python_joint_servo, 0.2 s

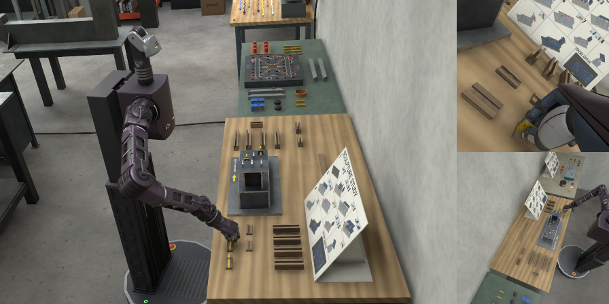R joints 68 72 -112 106 21 -26 70, 428 -306 24, -1 0 -100, 98 19 -1, 0, tips 12 32 104, 20 44 106, 5 45 105, -8 34 51, -17 32 46. Torso joints 771. Base. Camera 805 -1489 1246, -24 80 -56, 97 24 -7
arm.servo_j([1.180, 1.265, -1.963, 1.848, 0.369, -0.453, 1.216])
arm.gripper.move(0.000)
arm.move_thumb(0.012, 0.032, 0.104)
arm.move_index(0.020, 0.044, 0.106)
arm.move_middle(0.005, 0.045, 0.105)
arm.move_ring(-0.008, 0.034, 0.051)
arm.move_little(-0.017, 0.032, 0.046)
torso.move(0.771)
base.move(0.000, 0.000, 0.000)

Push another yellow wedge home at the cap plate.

arm.servo_j([1.271, 1.309, -1.996, 1.914, 0.477, -0.470, 1.097])
arm.move_thumb(0.020, 0.073, 0.075)
arm.move_index(0.014, 0.021, 0.092)
arm.move_middle(0.003, 0.025, 0.091)
